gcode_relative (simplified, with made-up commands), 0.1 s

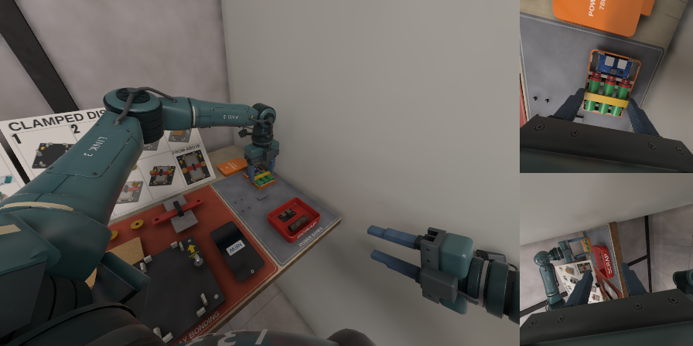R 394 -91 73, 42 80 -43, -20 -39 -90, 50. L 565 247 31, -1 0 -100, 88 -47 -1, 74. Base. Head 25 36. Camera 109 38 395, 74 35 -58, 43 -90 0

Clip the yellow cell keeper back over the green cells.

T2 G91 G1 X0.0 Y0.0 Z0.0 A0.0 B0.0 C0.0 S86.1
